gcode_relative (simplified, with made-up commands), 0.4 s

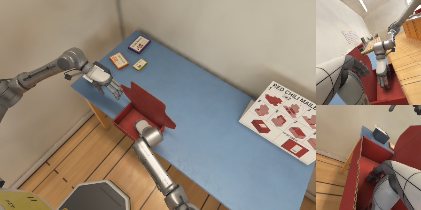R 593 -5 820, 0 -3 -100, 38 92 -3, 74, tips 11 6 134, 25 96 135, 7 97 135, -11 97 131. L 607 201 1022, -6 -35 -93, -29 90 -32, 86, tips 10 0 134, 25 -102 135, 7 -102 135, -11 -102 131. Base. Camera 367 -247 1828, 38 25 -89, 61 -80 3

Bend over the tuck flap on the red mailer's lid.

T1 G91 G1 X0.0 Y0.0 Z0.0 A0.0 B0.0 C0.0 S80.7
T1 M100 (index) 0.0 1.0 -0.9
T2 G91 G1 X19.6 Y-3.5 Z46.4 A-10.5 B4.5 C8.3 S85.8
